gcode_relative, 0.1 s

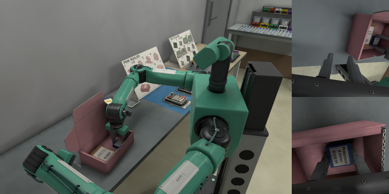R 508 77 22, -1 0 -100, -96 29 0, 49. L 594 364 127, -17 -52 -84, -25 -80 55, 30. Base. Camera 215 869 812, 15 -84 -52, -98 -18 0

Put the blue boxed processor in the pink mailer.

T1 G91 G1 X0.0 Y0.0 Z0.0 A0.0 B0.0 C0.0 S63.1
